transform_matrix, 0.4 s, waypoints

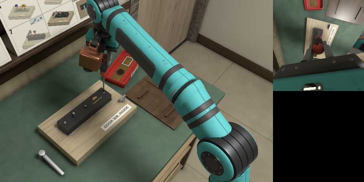R 829 -89 267, 0 0 -100, -87 -49 0, 31. Base. Camera 250 427 992, 41 -52 -75, -72 -69 8
matrix: 0.491 -0.871 0.004 0.829 -0.871 -0.491 0.001 -0.089 0.001 -0.005 -1.000 0.267; gripper: 0.031
base: 0.000 0.000 0.000

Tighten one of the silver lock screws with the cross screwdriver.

matrix: 0.667 -0.745 0.002 0.829 -0.745 -0.667 -0.004 -0.089 0.004 0.002 -1.000 0.259; gripper: 0.022
